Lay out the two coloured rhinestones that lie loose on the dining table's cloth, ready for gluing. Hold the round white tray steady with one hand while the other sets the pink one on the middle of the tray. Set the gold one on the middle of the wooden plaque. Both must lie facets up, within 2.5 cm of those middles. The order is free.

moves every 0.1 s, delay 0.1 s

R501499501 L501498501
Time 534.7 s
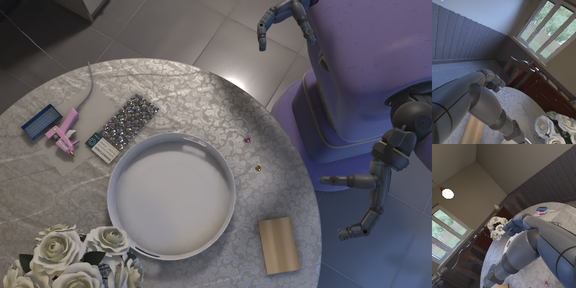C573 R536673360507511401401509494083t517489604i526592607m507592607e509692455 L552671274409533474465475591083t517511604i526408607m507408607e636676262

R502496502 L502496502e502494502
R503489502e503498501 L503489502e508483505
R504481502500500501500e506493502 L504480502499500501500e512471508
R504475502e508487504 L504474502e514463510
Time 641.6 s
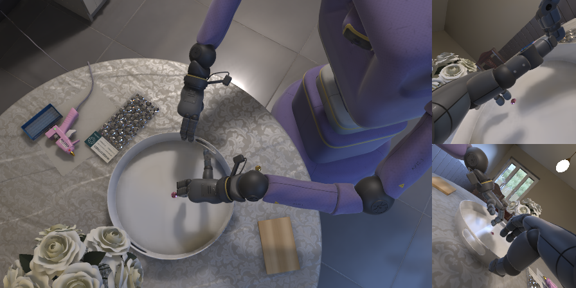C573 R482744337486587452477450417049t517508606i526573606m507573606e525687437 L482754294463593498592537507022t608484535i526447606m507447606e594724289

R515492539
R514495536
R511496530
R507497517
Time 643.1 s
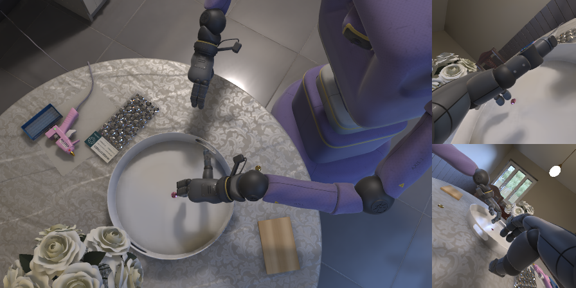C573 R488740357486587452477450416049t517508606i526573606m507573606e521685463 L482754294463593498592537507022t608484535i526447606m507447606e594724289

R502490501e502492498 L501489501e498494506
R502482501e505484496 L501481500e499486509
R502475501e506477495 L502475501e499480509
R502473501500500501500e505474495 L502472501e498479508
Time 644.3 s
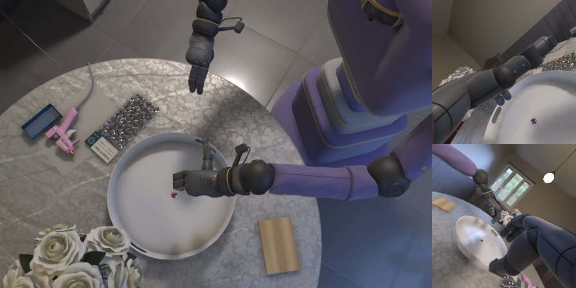C573 R488716357486586452477450417049t517508606i526573606m507573606e527660460 L482730294462592498592538507022t608484535i526447606m507447606e594703295

R501489500e505487491 L501489501e497482509
Re503494494
R501499501 L501499501
hold
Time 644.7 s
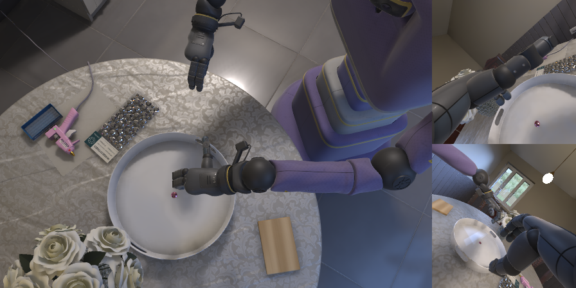C573 R488713357486587452477450417049t517508606i526573606m507573606e528654458 L482727294463593497593537506022t608484535i526447606m507447606e594696298

hold
hold
L521505508500495503500
L541513516499491506500
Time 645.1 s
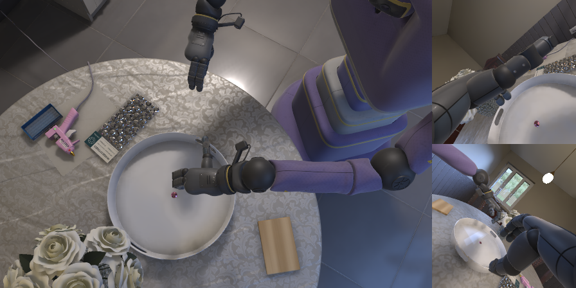C573 R488713357487587452477450417049t517508606i526573606m507573606e528654458 L483726294462592497592538507022t608484535i526447606m507447606e594697298

L550516519498489507500
L549515518498489507500
L548515518499489507500
L548516518498489507500
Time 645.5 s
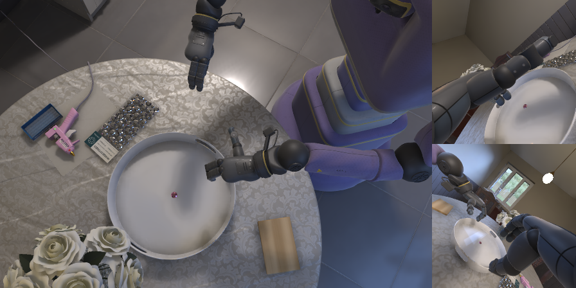C573 R488713358486587452476450417049t517508606i526573606m507573606e528654458 L503734302454588488586547520022t608484535i526447606m507447606e614713306

L547516517498488507500e547521544
L547516517498488507500e547513538
L546519517498489506500e545506533
L541523515498490506500e538502530
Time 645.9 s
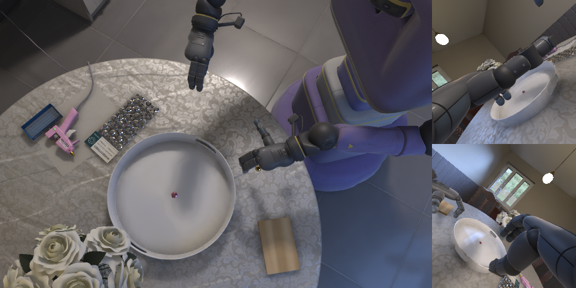C573 R488713357486587452477450417049t517508606i526573606m507573606e528654458 L523741310448582477575557533022t608484535i526447606m507447606e636722324

L524529509498493505500e520500520
L507532503e501500506
L498528499e492501495
L496520498500499500500e490501490
